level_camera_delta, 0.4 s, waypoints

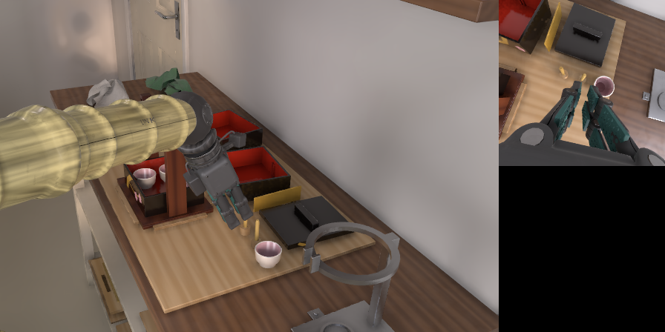R -6 547 797, 36 91 20, 46 1 -89, 14. Base. Camera 1517, 2 49 87, 100 -4 0

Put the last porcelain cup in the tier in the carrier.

R541504489500500499500 B500500500
